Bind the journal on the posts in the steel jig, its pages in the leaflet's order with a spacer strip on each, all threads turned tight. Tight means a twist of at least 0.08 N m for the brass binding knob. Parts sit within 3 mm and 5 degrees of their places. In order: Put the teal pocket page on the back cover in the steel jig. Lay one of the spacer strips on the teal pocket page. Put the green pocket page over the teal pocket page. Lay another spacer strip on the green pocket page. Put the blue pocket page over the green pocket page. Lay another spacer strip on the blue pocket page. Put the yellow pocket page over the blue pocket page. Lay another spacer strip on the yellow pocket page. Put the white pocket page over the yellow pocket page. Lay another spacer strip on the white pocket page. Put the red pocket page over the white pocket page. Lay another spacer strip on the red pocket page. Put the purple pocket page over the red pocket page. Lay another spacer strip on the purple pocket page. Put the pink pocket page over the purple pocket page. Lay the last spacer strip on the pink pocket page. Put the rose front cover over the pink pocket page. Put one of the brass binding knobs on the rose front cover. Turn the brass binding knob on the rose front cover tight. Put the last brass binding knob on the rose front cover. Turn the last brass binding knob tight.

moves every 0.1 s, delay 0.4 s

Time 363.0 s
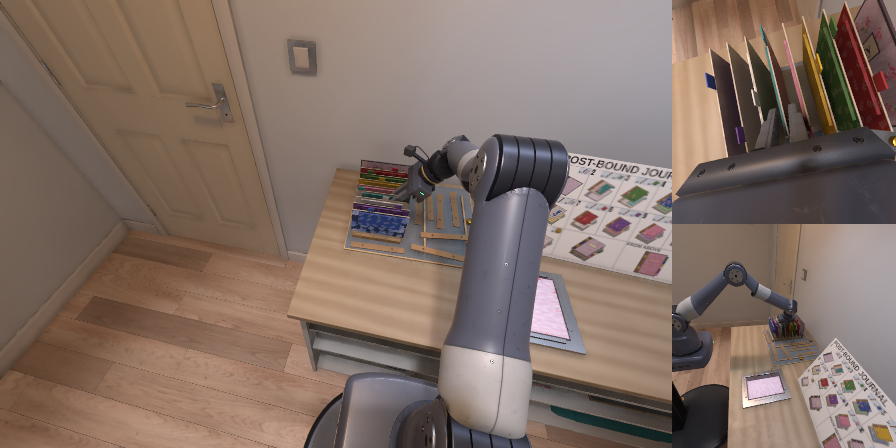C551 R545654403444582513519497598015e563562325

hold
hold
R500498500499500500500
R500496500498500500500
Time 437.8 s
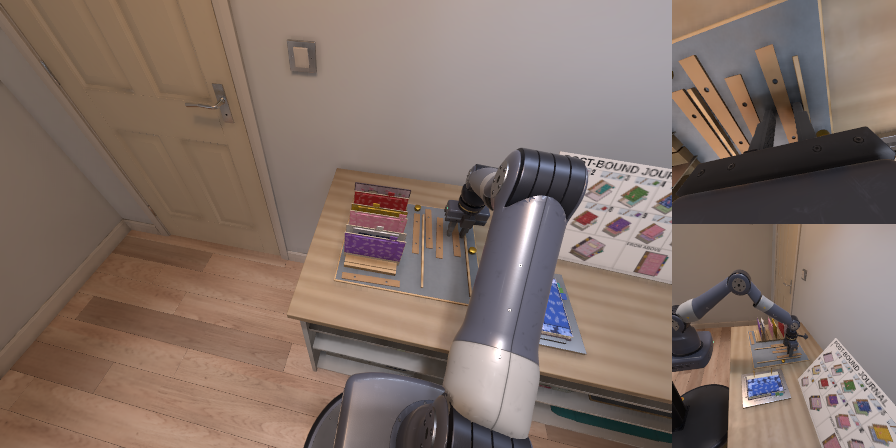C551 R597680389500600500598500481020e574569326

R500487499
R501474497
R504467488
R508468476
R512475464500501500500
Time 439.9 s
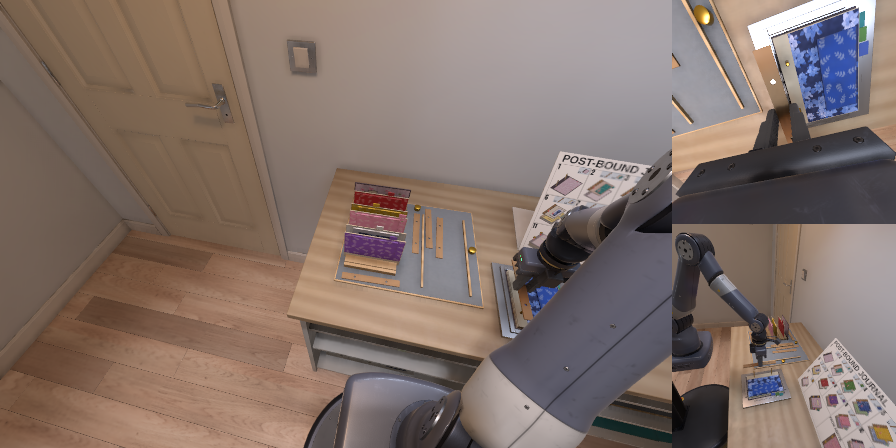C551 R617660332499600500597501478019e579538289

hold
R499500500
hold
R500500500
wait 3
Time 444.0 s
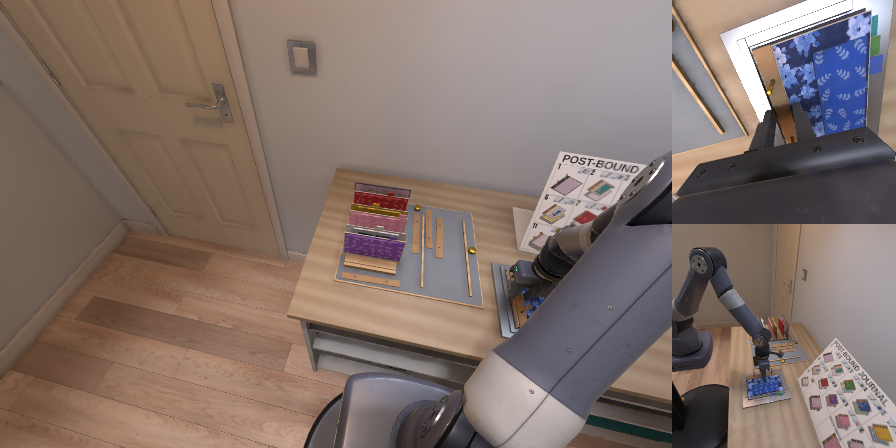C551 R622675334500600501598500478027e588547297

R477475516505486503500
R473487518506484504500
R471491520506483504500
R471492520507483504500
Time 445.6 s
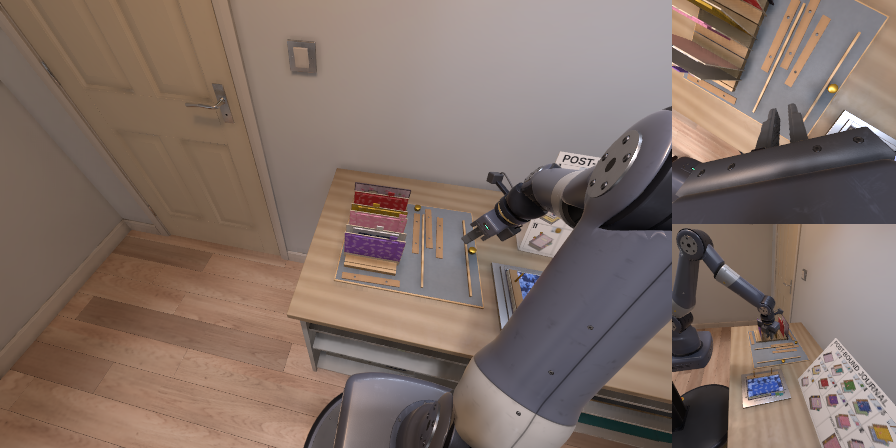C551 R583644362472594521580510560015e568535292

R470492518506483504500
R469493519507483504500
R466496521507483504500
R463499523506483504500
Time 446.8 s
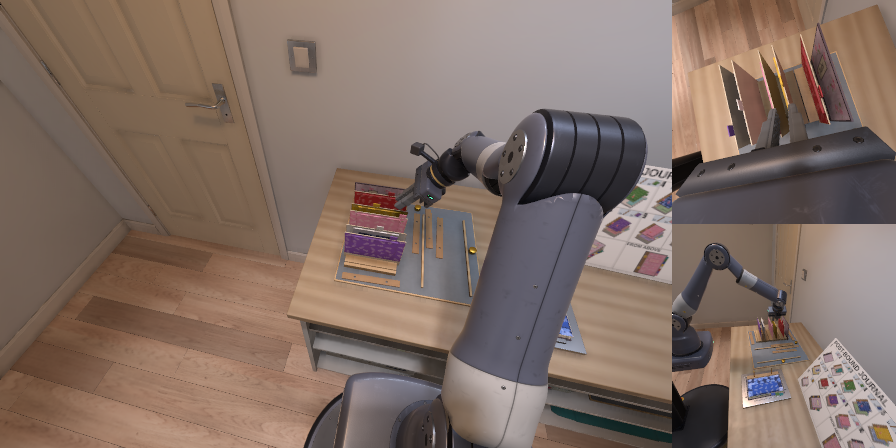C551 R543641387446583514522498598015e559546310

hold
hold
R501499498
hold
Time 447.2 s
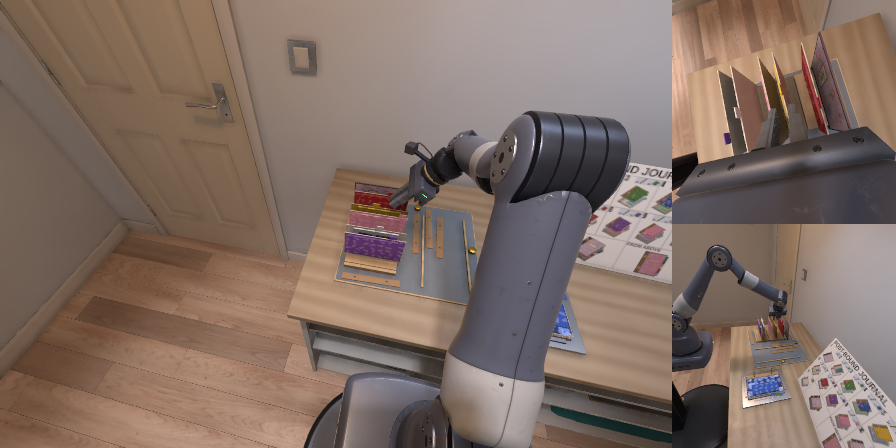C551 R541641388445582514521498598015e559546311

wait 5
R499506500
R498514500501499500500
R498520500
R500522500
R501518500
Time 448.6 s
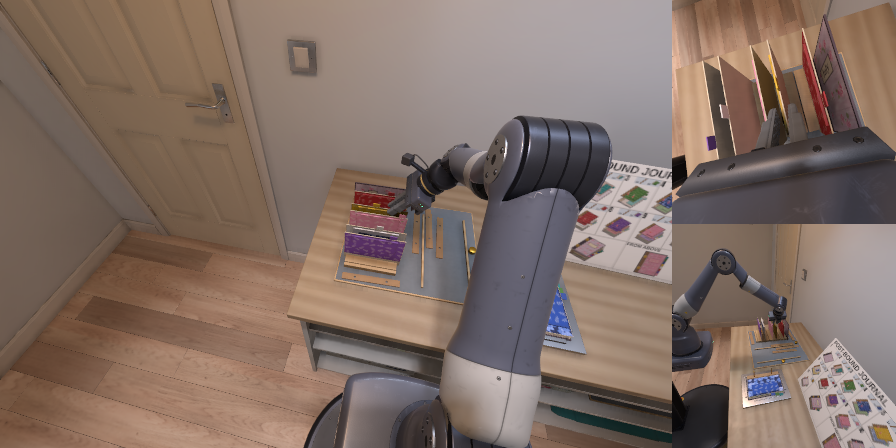C551 R541651389445582514520497598015e560550315

hold
R500499499500500500485
hold
hold
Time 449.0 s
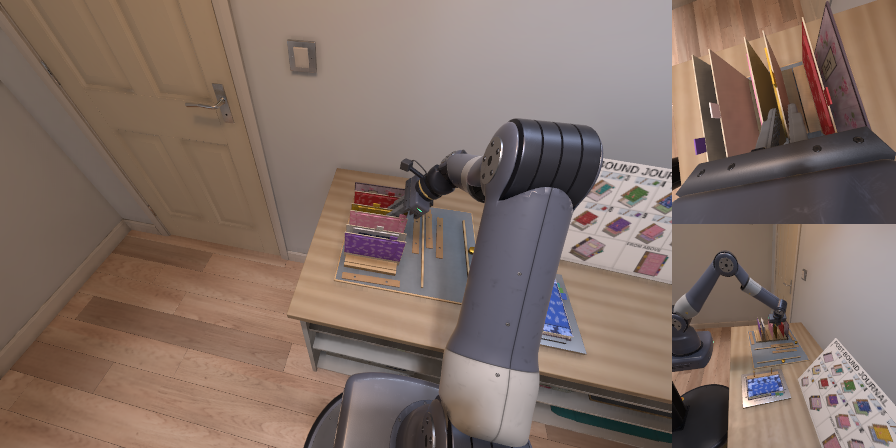C551 R541654389445582514520497598015e560551317

hold
hold
hold
R501498500499500501500
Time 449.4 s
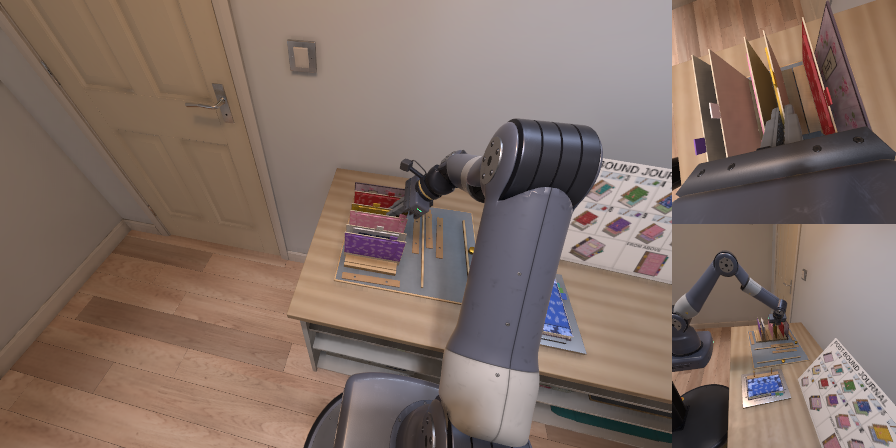C551 R541654389445582514520497598005e560551317

R501496501498500501500
R501493500
R500489499
R500485499
R501480499
R504471498
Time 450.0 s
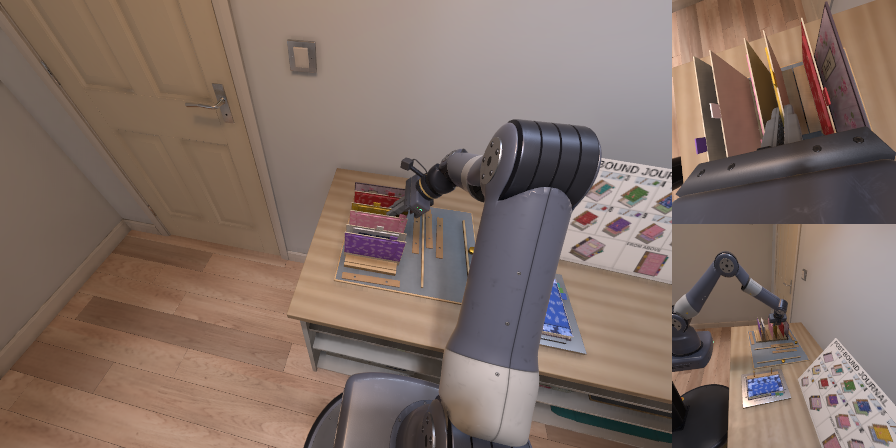C551 R541653389444582512520499598005e560552317

R507460497
R509452496
R511450495
R514448494499501501500
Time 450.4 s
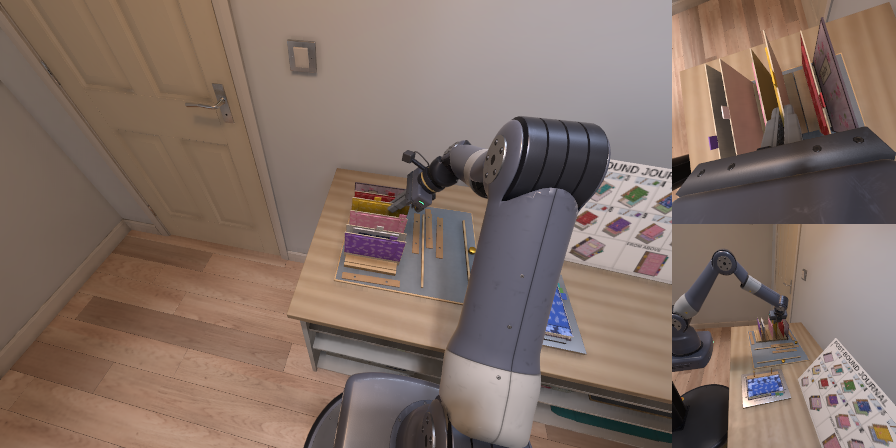C551 R541647389444582512520499598005e560549315

R516453492498502503500
R523466486496506506500
R528486480494510510500
R530498477493511512500
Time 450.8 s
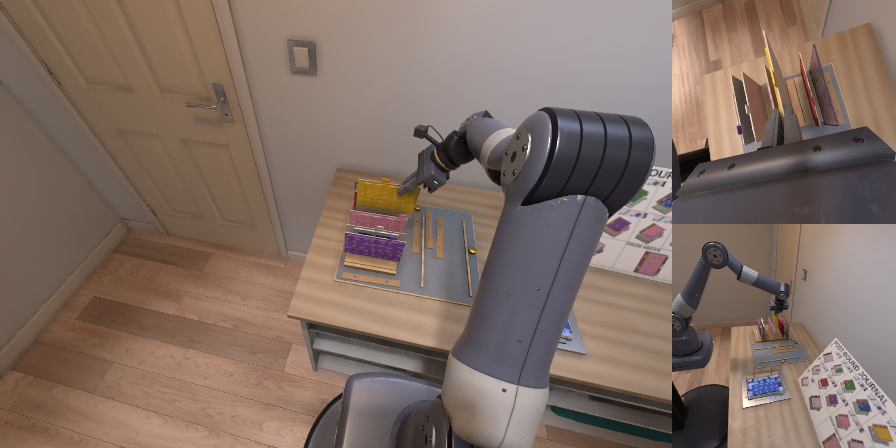C551 R546625388444582512521499598005e560541305

R529504477492511512500
R528506477492512512500
R529507478492512512500
R529506478492511511500
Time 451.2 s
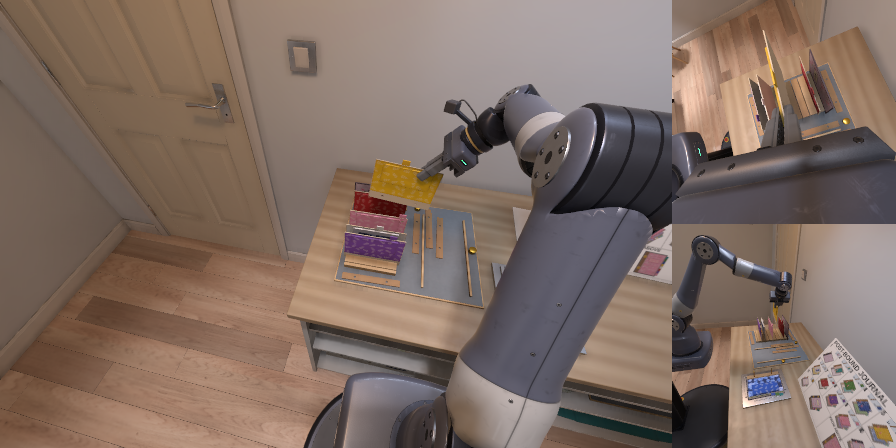C551 R554613383438578513529507595005e564539300

R529507478492511511500
R528507478493512512500
R529506478493512512500
R529506478492511511500
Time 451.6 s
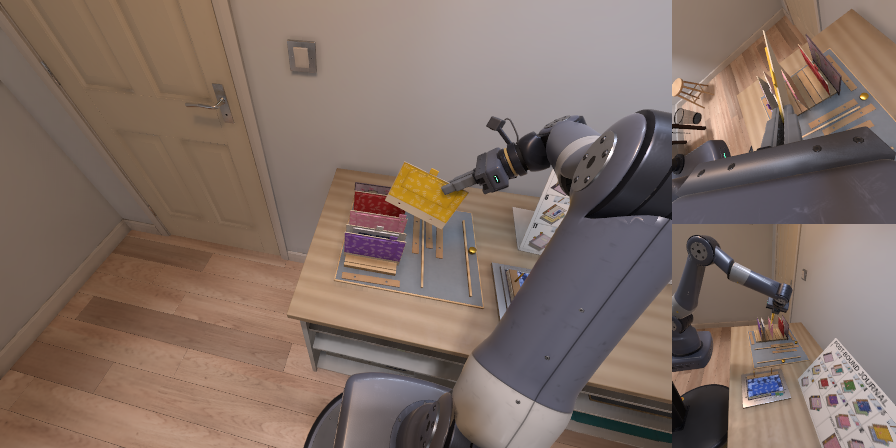C551 R569616372427566517544527586005e574540296

R529507478492511512500
R529507479493512512500
R529507479492512511500
R530508478492512512500
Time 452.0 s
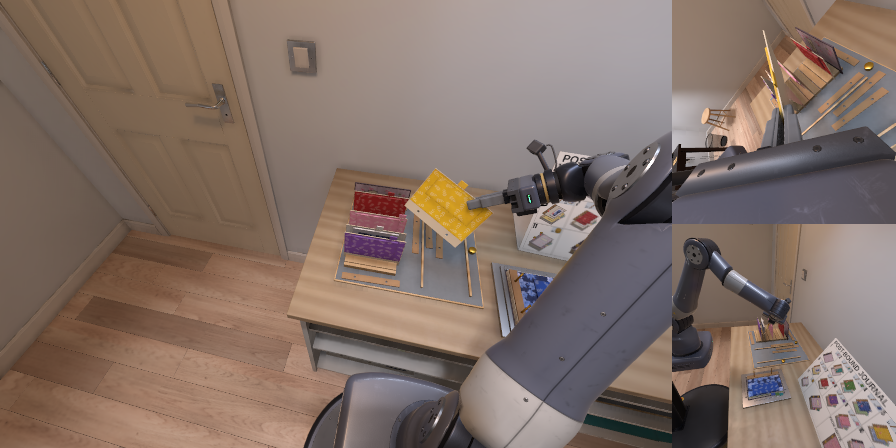C551 R580619364420555524552542575005e581542294

R529509479493511512500
R529510480493511511500
R529510480493511511500
R529511479492511512500
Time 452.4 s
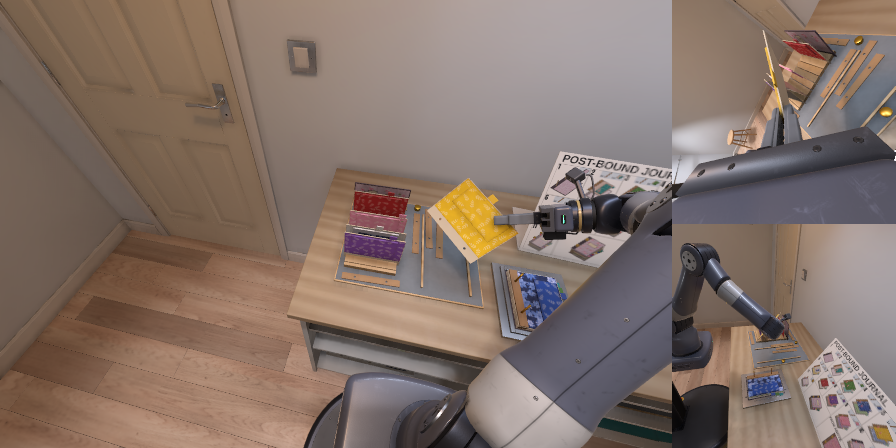C551 R595622354416543534554562556005e594547290

R530512479492512512500
R530513479493512511500
R531515479493512511500
R531516479492512512500
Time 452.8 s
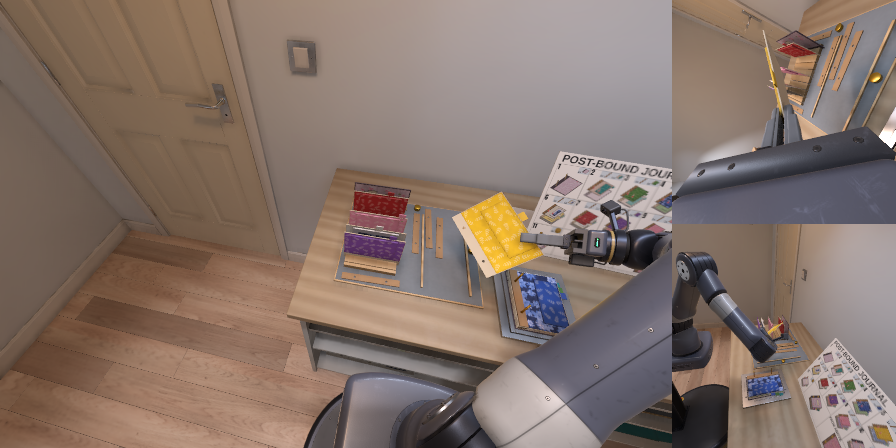C551 R608627345416532544550577539005e605553286

R531517480492512512500
R530518480493512511500
R530519480493512511500
R527517482493510511500
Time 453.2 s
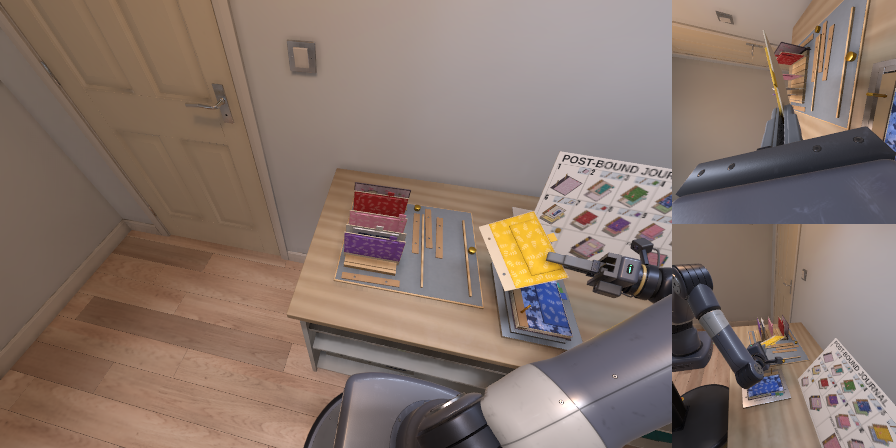C551 R622633336420523556541589521005e615561279

R524515484494509509500
R518511488495507506500
R511507492497505504500
hold
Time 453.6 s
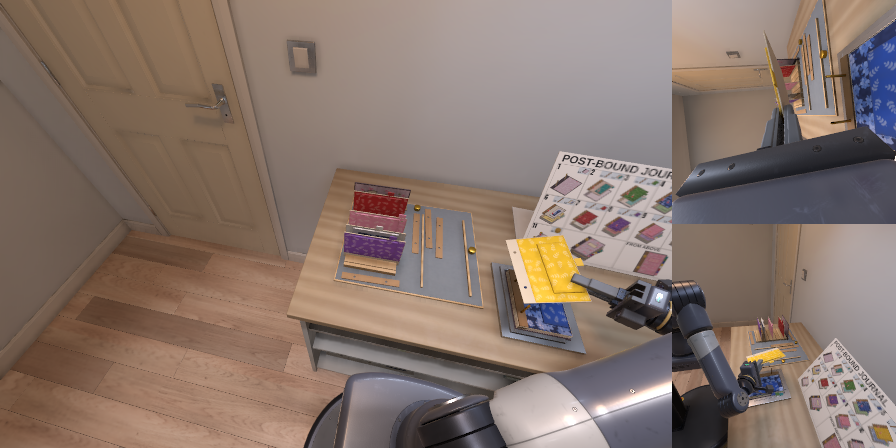C551 R636641327428517567526596504005e624570272

R501500499
R499499500500500500500
R499499500
hold
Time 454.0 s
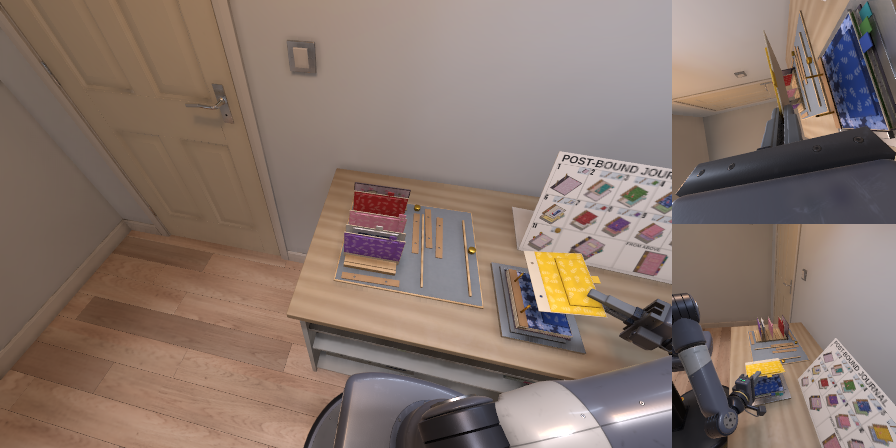C551 R643646322433514573517598496005e627575269

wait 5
R498500501
hold
hold
R499499500
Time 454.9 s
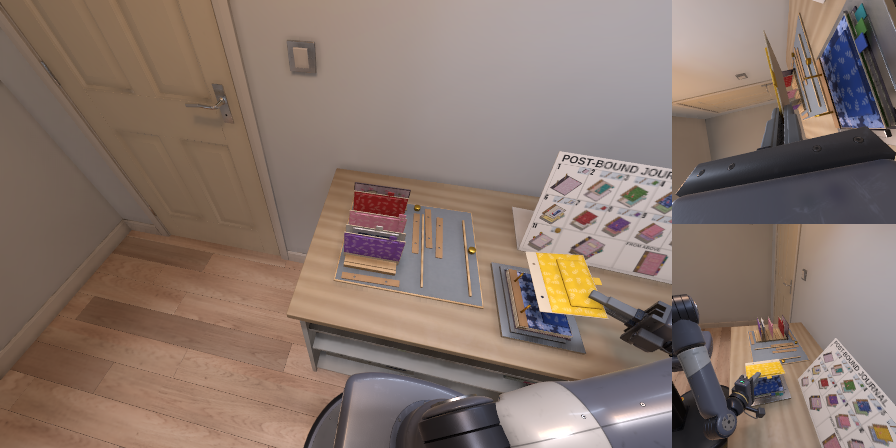C551 R643646322433514573517598496005e627575269

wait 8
R499509500
R499519499501500501500
R500521499
R500519500
R499514500
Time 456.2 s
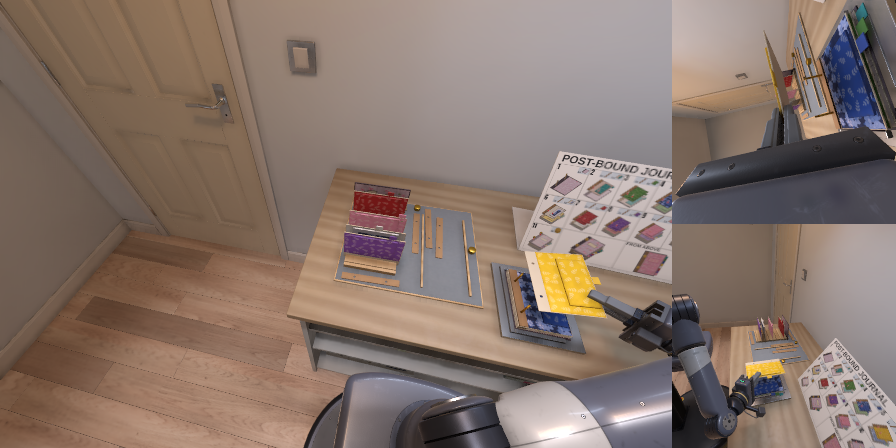C551 R643646323433515573517598496005e627576269

R499509500
R499507500
R499506500
R499506500
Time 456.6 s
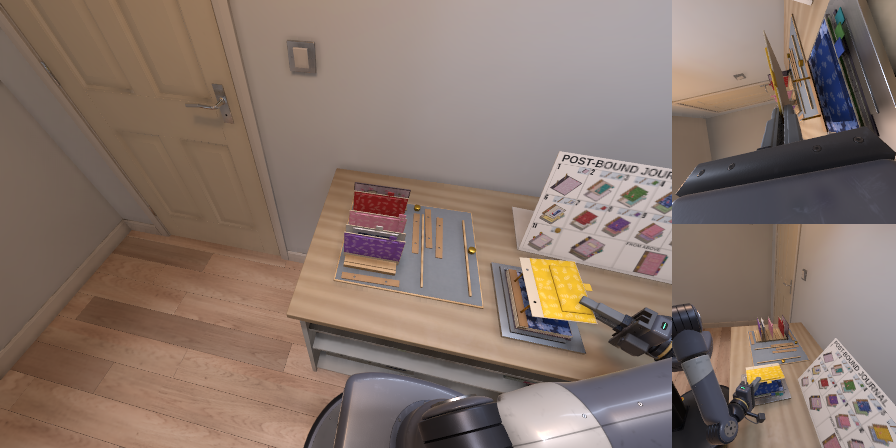C551 R643655323433513573516599497005e630581269

R499505500
hold
R499500499
hold
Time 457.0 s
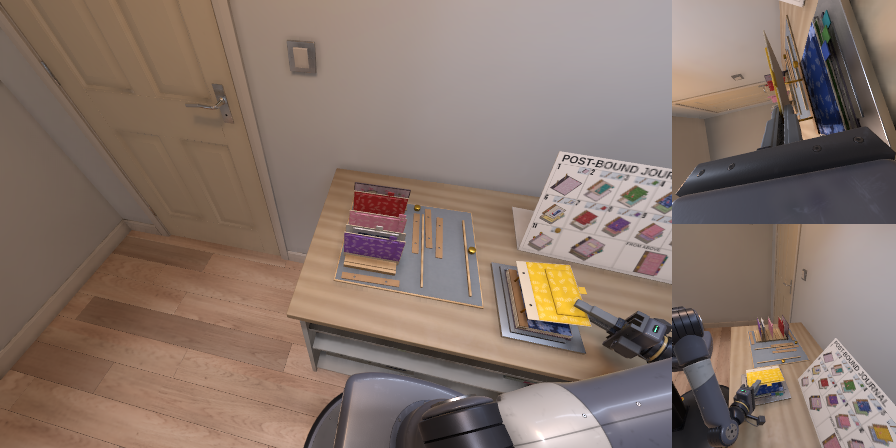C551 R643659323433513573516599497005e631585270

hold
R499509500
R499518500
R500519500
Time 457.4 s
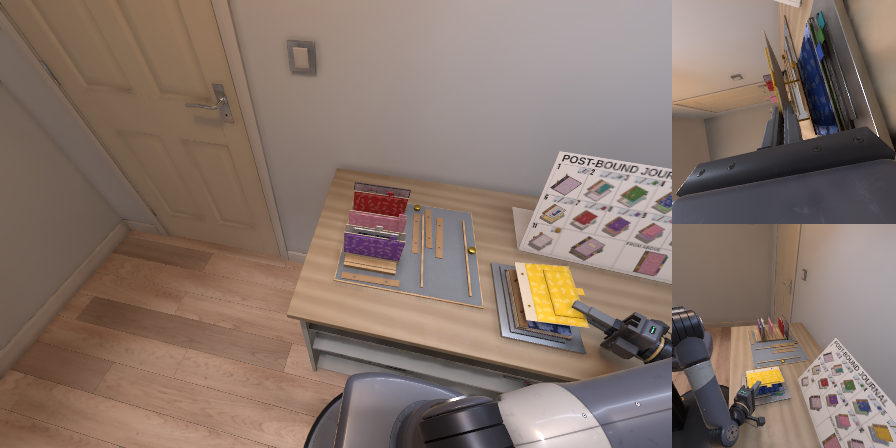C551 R643660323433513573516599497005e631585269

R500513500
R499507500
R499502500
hold
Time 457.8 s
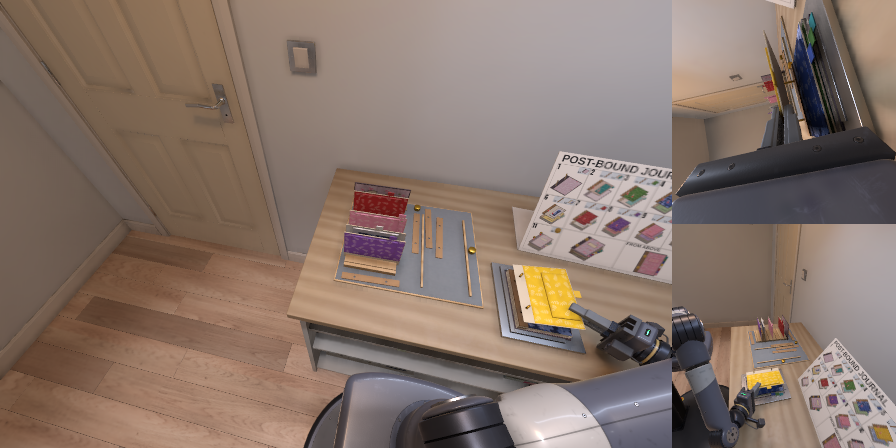C551 R643665323433513573516599497005e633590270

hold
R499499499500500500511
hold
hold
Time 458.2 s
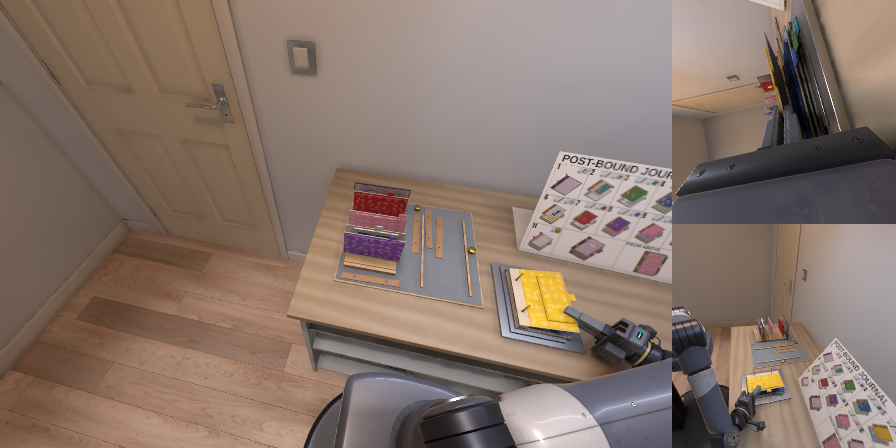C551 R643668323433513573516599497005e633592270

hold
hold
hold
R510498498
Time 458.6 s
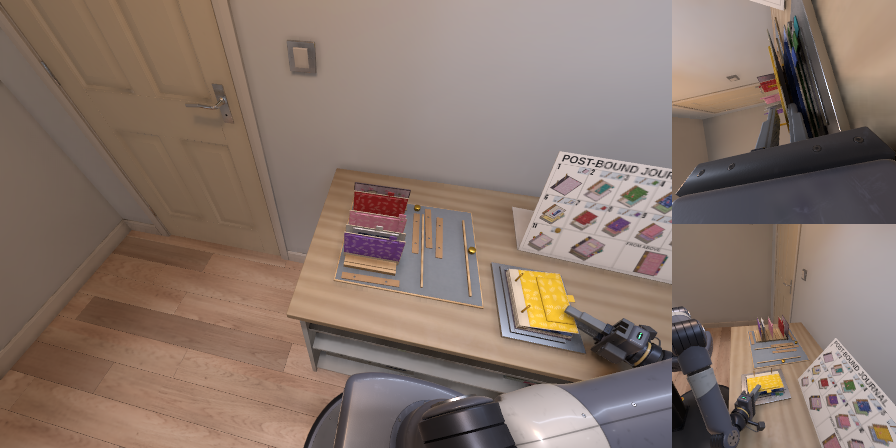C551 R643668323433513573516599497016e633592270

R521497495
R525498494
R522496496500500499512
R512487501497499495500
R502476507494497491500
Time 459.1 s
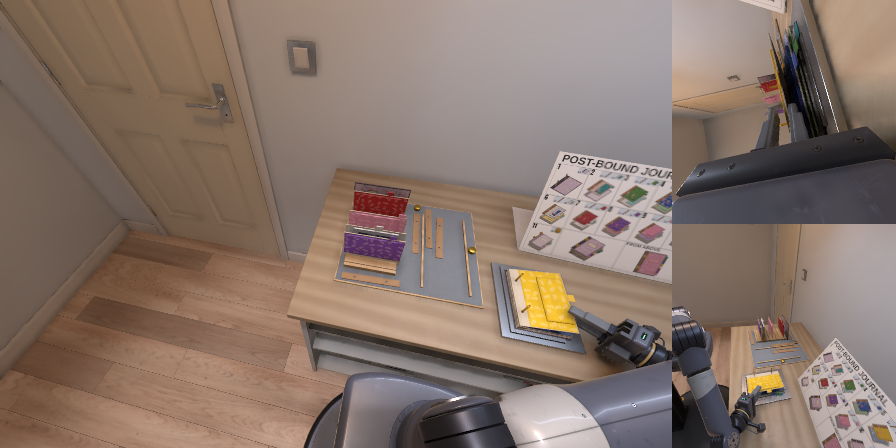C551 R647667322433513573516599497016e634594269

R491469513492496488500
R484468517491496486500
R479472520490495485500
R476480522490495486500
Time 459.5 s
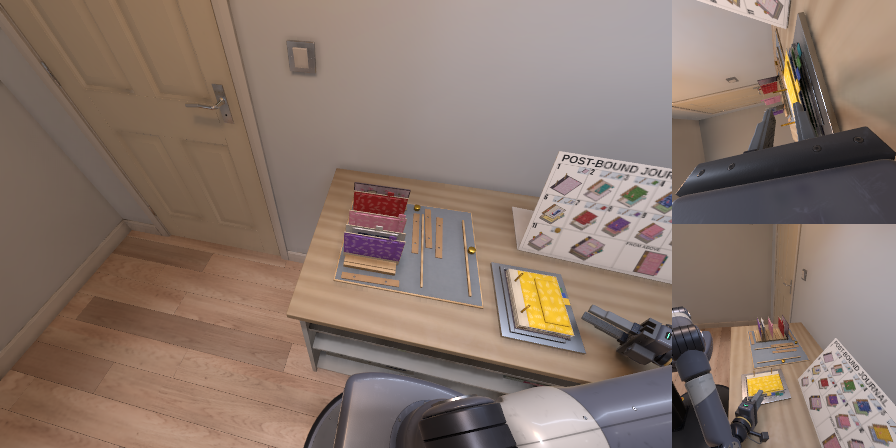C551 R653662322432521571523597493028e633591269

R474489526491495486500
R471495529491495486500
R469500532490495485500
R468503533490495485500
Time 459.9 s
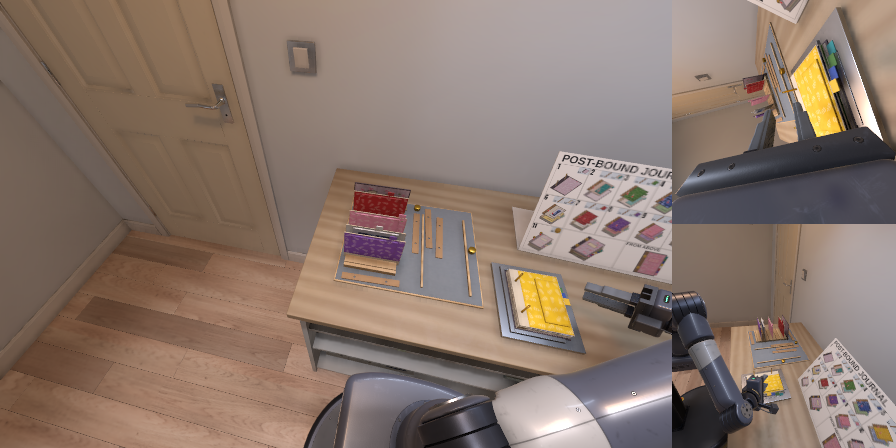C551 R645650331435545561544588482028e622569276

R468505532491496486500
R468505532491496486500
R469504533491495486500
R469503533491495485500
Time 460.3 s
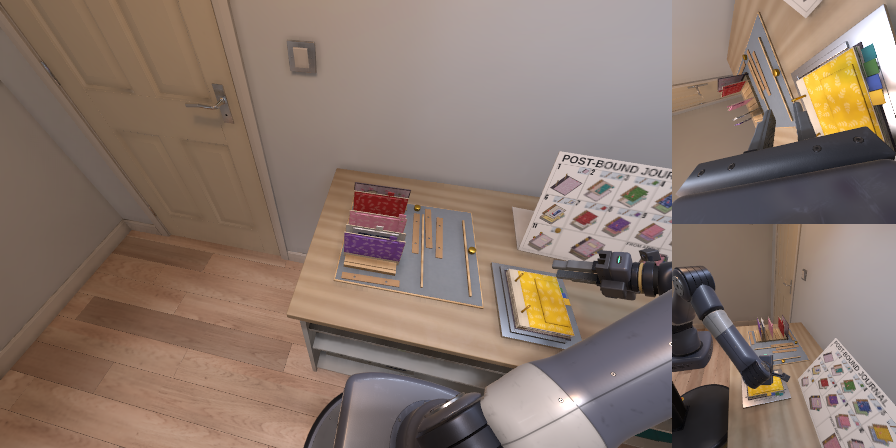C551 R632650345443567548564573474028e608556286

R468503533491495485500
R468503533491496486500
R469503533491496486500
R469503533491495485500
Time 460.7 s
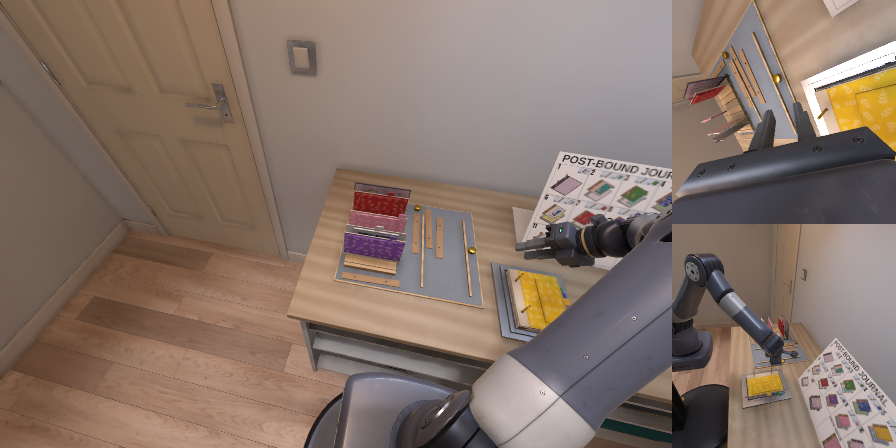C551 R618653359457584534580553471028e594550295

R469506533491495485500
R469511533491496486500
R470519531492496488500
R474527528493497490500
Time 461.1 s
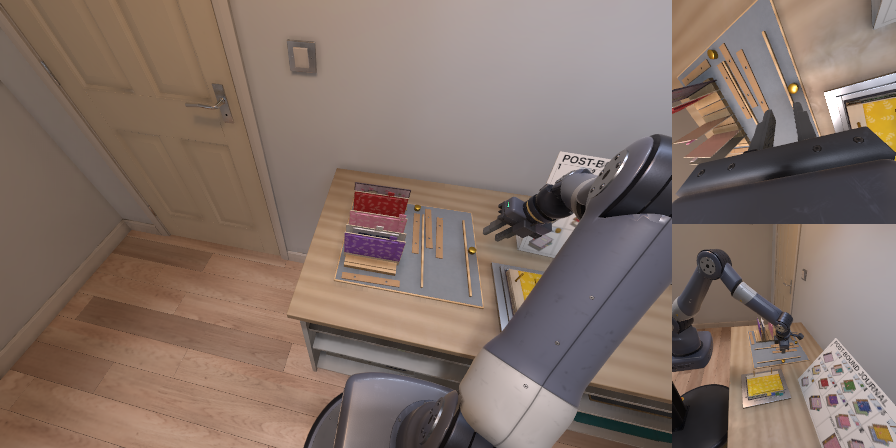C551 R604654374475595518591530471028e581549305

R479532523495498492500
R484530516497498494500
R489524510498499496500
R493515507499499498500
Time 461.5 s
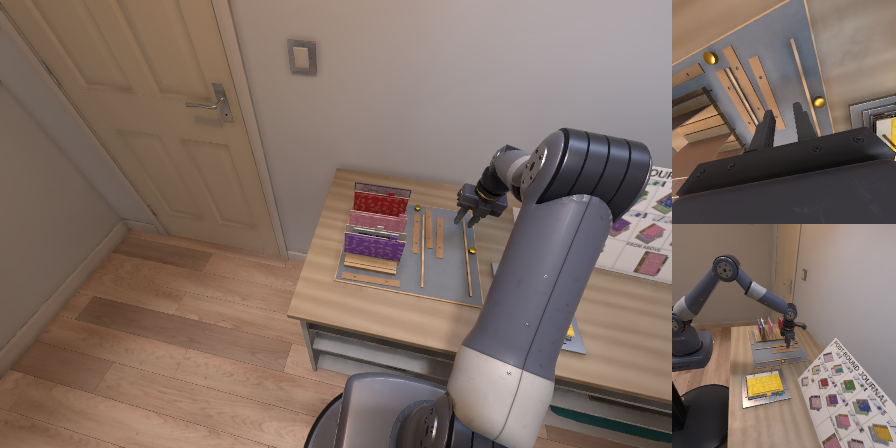C551 R592663387493600504596508474028e571557319

R497507503
hold
hold
R500499499
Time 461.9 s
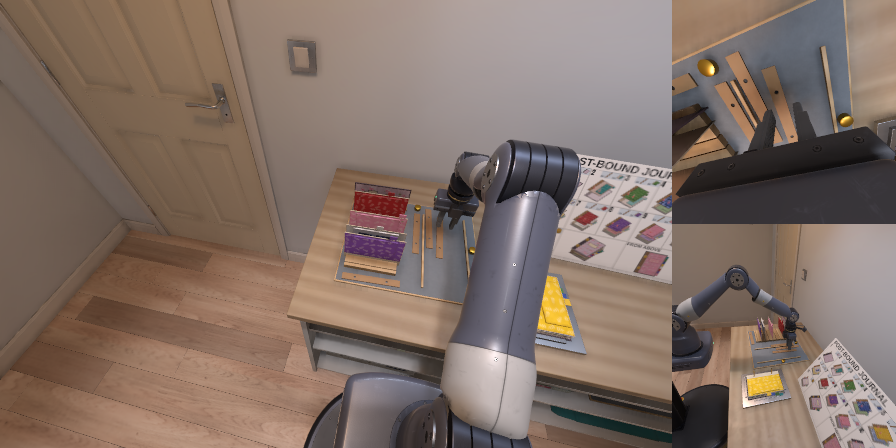C551 R586674393499600500597501476028e568566326

hold
hold
R501499498
hold
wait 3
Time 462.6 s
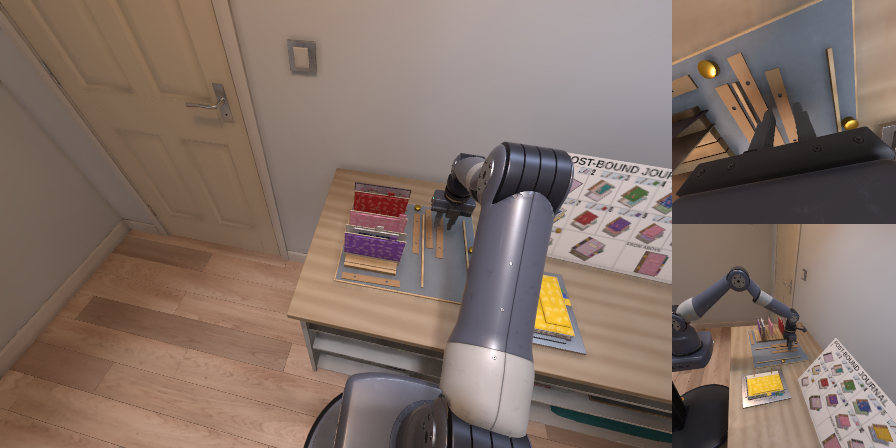C551 R586674393499600500597501476028e568566327

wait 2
R500506499499501499500
R500512498
R500512498
R500508498
R500504499
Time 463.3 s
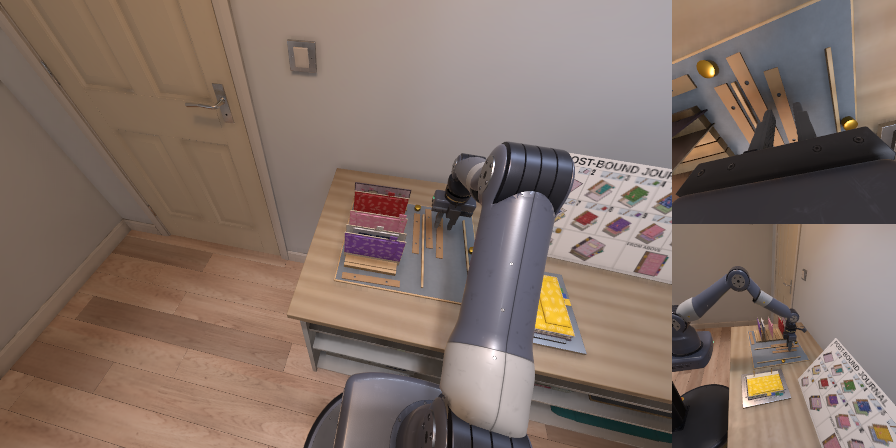C551 R586675393500600500597500476028e568566327

R500502499
hold
hold
R500499500500500500472
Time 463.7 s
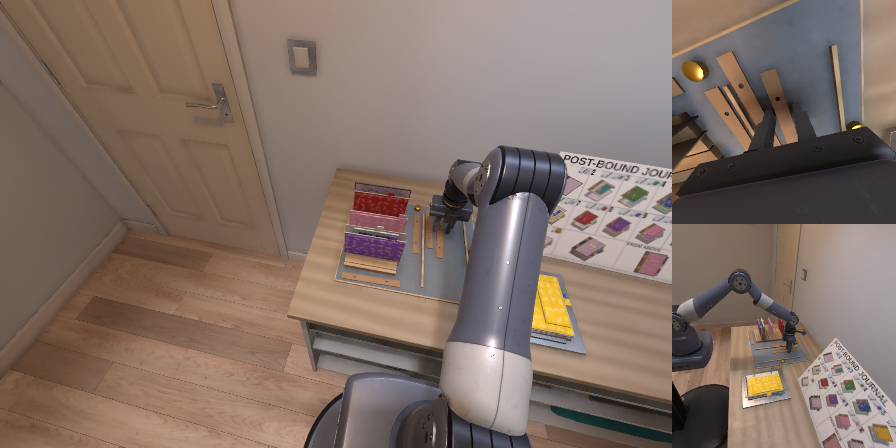C551 R586680393500600499597500475028e568569328

hold
R500499499
hold
hold
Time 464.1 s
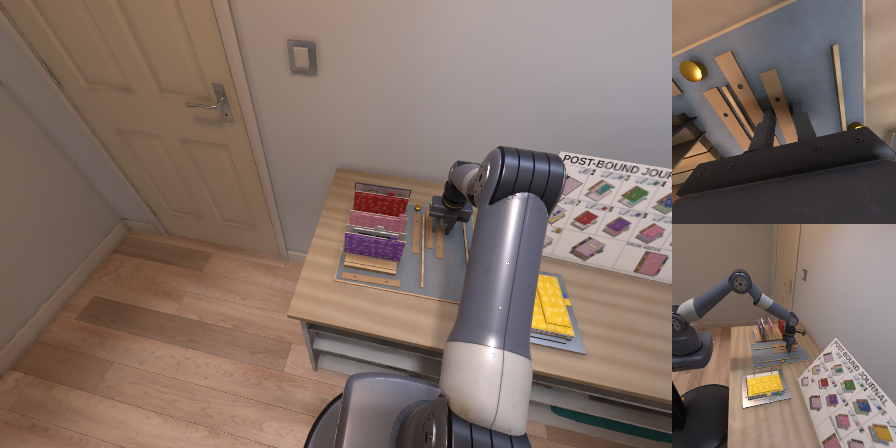C551 R586680393500600499597500475022e568569329

hold
R501487499
R502475498
R508468490
R515468480
R523475471
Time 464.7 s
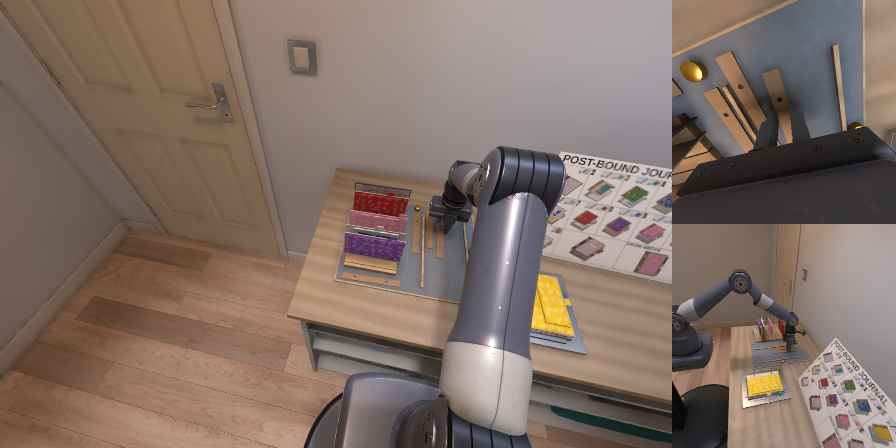C551 R586679393500600499597500475019e568568328

R529486465500499500500
R532490462
R531490462
R531490462
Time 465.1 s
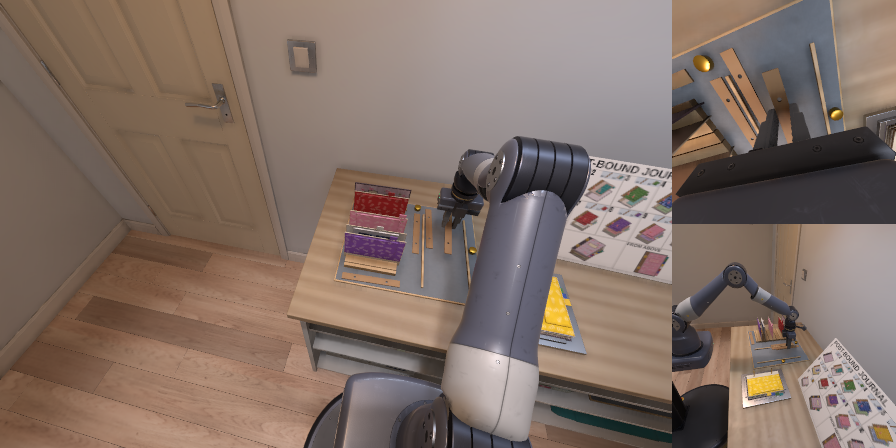C551 R591666387500600500597500475019e570558320

R531490461500499500500
R532490461
R531491462
R531492462
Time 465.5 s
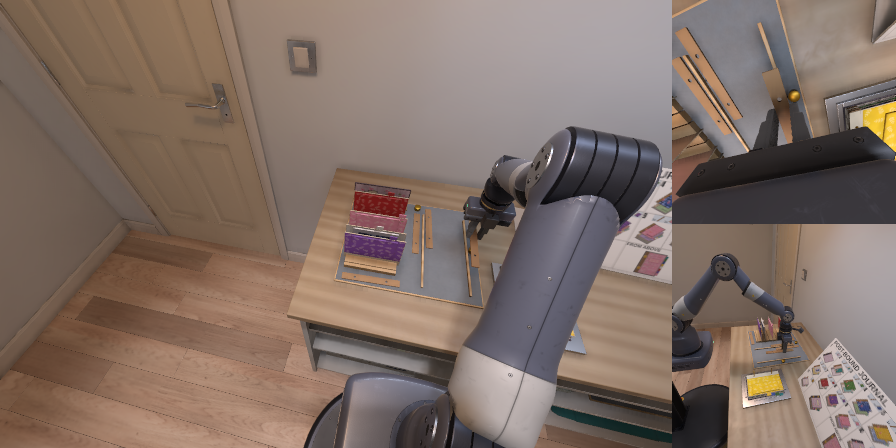C551 R603662373500600500597500476019e575552312

R531494462
R529500465500499500500
R524506470
R517507479
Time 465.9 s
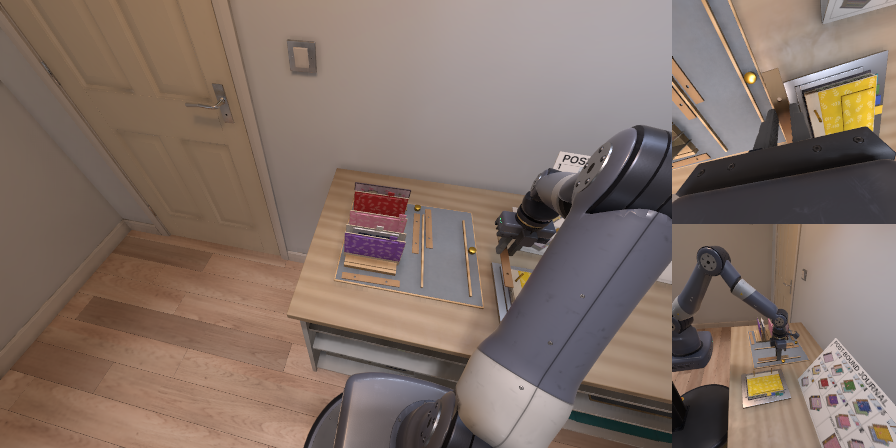C551 R617658357500600500597500477019e580546302

R511506486
R505504492
hold
R500499500
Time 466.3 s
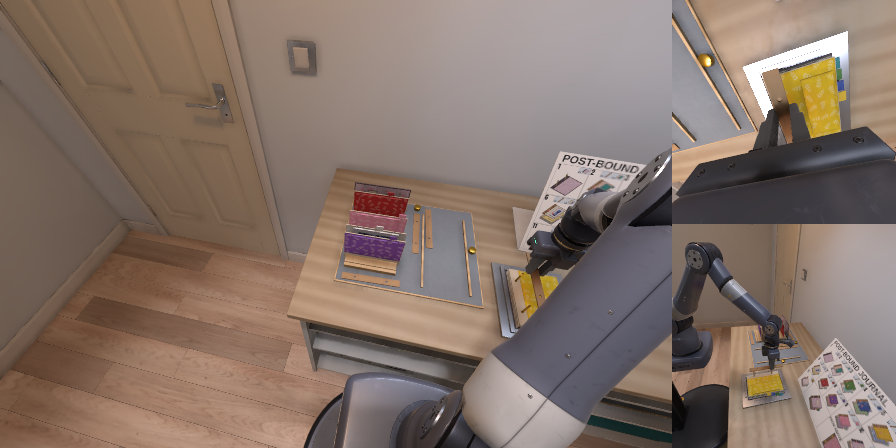C551 R630659341499600501598501478019e587544294

hold
hold
hold
hold
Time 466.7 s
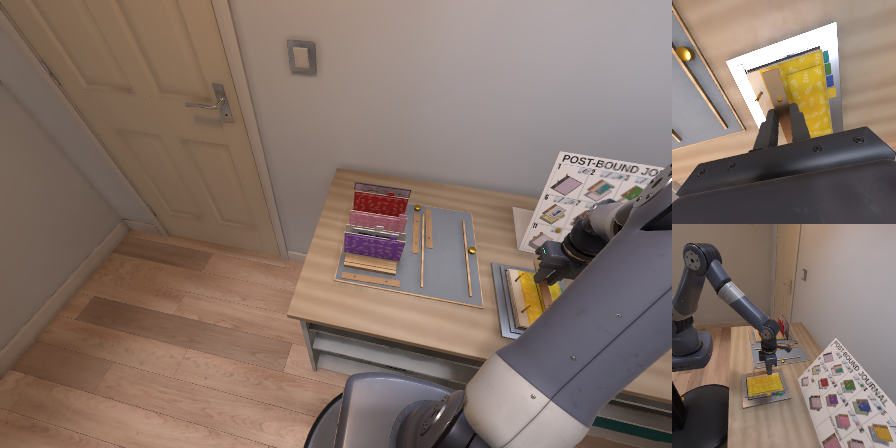C551 R632660338500600501598500478019e588545294

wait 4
R490500501499500500500
R481500504
R480500504499499500500
R483501504
R490504502
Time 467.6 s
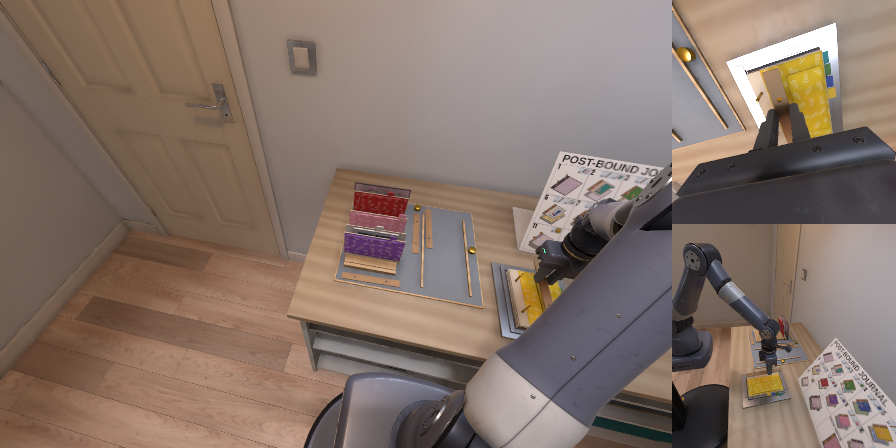C551 R630660339500600500598500478019e587544294

R496505500
R500505499
R500504499
R500504500
